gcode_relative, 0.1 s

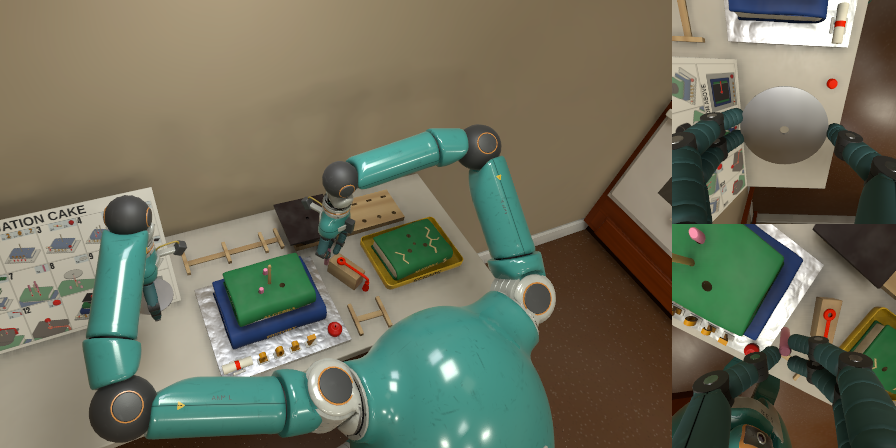R 407 42 204, 1 -1 -100, 51 -86 1, 6, tips 0 -12 144, 12 12 146, -12 10 146. L 441 437 237, 0 1 -100, -100 9 0, 78, tips 0 50 146, 12 -46 147, -12 -46 147. Base. Camera -171 463 1133, 52 -39 -76, -48 -87 11

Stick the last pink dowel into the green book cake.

T1 G91 G1 X0.5 Y22.7 Z4.1 A0.0 B-0.1 C-0.3 S3.1
T2 G91 G1 X0.0 Y0.0 Z0.0 A0.0 B0.0 C0.0 S62.7
